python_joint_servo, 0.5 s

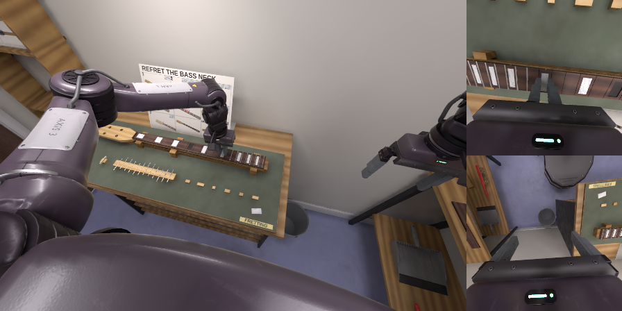R joints -22 134 26 119 -65 32 145, 419 -292 305, 0 0 -100, 0 100 0, 110. L joints 86 34 -107 79 -66 2 136, 545 183 75, 3 -7 -100, -1 100 -7, 13. Torso joints 838. Base. Head 16 54. Camera 126 20 679, 56 16 -82, 27 -96 0
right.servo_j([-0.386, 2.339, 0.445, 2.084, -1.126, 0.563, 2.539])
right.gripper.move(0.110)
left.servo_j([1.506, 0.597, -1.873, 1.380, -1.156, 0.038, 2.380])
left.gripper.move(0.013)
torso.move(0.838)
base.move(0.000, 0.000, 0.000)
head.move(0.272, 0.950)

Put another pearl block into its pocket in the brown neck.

right.servo_j([-0.387, 2.340, 0.446, 2.083, -1.126, 0.564, 2.539])
left.servo_j([1.511, 0.530, -1.888, 1.324, -1.212, 0.036, 2.392])
left.gripper.move(0.000)
